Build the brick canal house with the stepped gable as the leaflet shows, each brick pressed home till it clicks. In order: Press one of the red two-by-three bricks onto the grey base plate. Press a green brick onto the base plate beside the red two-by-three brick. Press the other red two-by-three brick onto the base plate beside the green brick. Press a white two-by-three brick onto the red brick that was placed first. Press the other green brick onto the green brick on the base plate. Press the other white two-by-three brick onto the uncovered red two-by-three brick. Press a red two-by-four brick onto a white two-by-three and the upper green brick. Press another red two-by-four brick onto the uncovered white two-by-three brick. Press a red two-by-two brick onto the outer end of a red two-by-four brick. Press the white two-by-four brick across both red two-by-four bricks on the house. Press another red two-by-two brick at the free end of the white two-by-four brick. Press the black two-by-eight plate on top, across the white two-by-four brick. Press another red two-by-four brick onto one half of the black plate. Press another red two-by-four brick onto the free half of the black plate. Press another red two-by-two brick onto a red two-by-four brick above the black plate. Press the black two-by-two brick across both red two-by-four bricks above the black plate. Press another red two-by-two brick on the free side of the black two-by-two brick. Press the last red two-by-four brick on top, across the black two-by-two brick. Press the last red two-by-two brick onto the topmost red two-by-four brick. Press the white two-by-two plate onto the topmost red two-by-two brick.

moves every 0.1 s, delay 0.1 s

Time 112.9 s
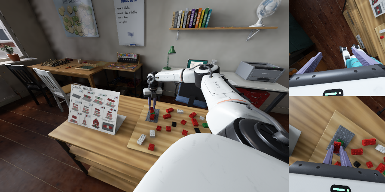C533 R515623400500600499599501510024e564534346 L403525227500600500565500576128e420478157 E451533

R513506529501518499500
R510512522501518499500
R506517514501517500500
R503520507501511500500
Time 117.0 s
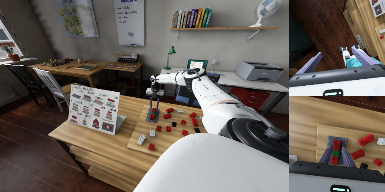C533 R520629407500600501597500476031e559537347 L403526227500600500565500576128e420478157 E451533

R494495451499496500500
R493500448499495500500
R493504446499495500500
R493506445499495500500
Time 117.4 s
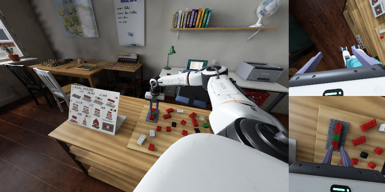C533 R517628388500600501598500482029e571535344 L403526227500600500565500576128e420478157 E451533

R494507445499495500500
R494507447499495500500
R494508452499495500500
R494509460499495500500
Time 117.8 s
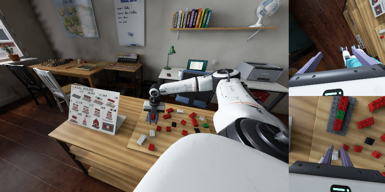C533 R514631362500600501599500490029e581538339 L403526227500600500565500576128e420478157 E451533

R496508472499495500500
R498507482499495500500
R499504492
R500502498
